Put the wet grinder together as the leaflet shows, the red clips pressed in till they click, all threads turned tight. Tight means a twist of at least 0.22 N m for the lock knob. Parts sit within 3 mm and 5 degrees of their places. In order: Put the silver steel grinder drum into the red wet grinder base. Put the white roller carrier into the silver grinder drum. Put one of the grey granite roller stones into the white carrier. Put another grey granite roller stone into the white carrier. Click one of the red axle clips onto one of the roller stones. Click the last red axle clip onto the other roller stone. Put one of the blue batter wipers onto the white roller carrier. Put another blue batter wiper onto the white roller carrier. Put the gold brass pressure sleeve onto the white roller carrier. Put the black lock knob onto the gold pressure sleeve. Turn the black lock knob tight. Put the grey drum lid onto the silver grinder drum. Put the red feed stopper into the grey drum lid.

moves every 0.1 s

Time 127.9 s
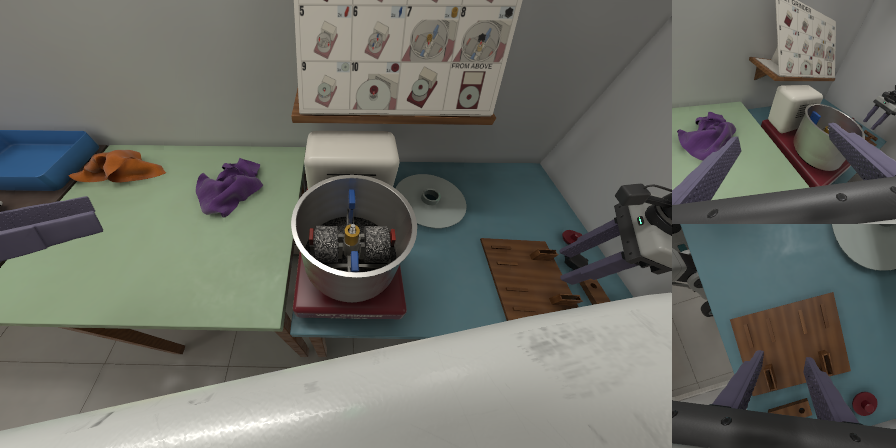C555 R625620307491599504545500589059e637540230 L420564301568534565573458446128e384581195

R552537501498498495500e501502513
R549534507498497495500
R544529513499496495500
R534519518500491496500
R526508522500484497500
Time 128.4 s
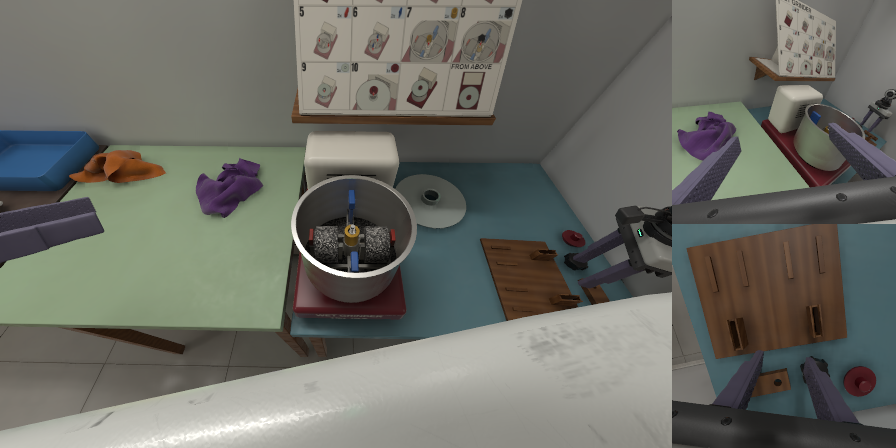C555 R651638312499600500534500594059e638539243 L420564301568534565573458446128e384581195

R521502524500479498500
R518501522500477499500
R515500519501480500500
R511499514501485500500
R506500507500492499500
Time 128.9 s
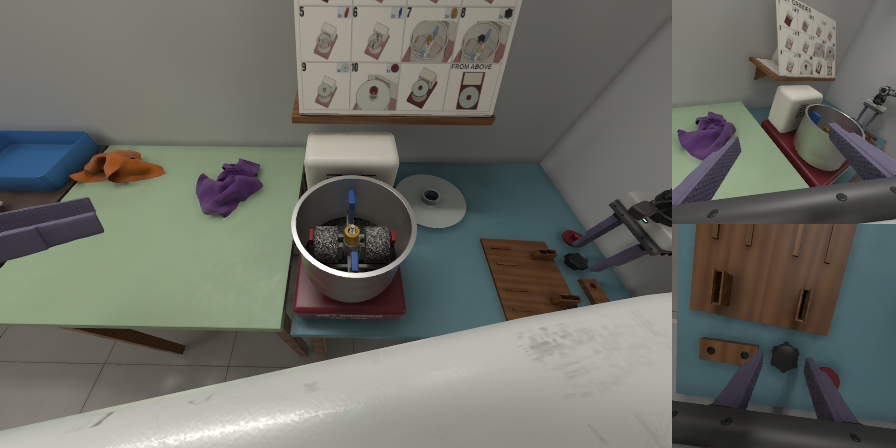C555 R660638322499600500500500600059e636537259 L420564301568534565573458446128e384581195

hold
hold
hold
hold
R500506500
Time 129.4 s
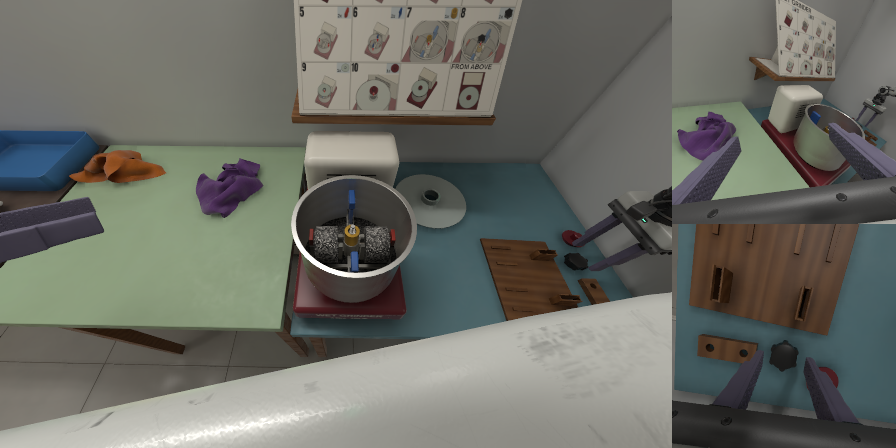C555 R660638322500600500499500600059e635537260 L420564301568534565573458446128e384581195

R501512500
R501515500
R500515500
R500513500e497504505
R500511500500500500460e497505505
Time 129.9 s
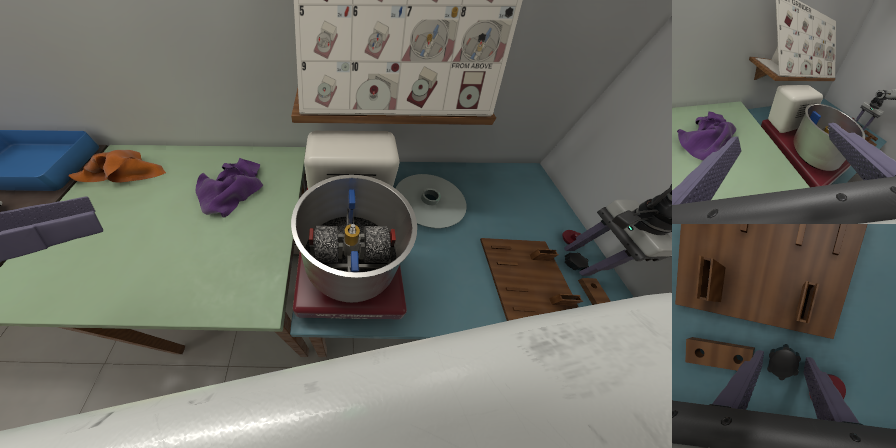C555 R660645322500600500499500600059e634537264 L420564301568534565573458446128e384581195

R500507500501500500460e499503502
R500502500501500500460e500501500
hold
hold
R501500500500500500460
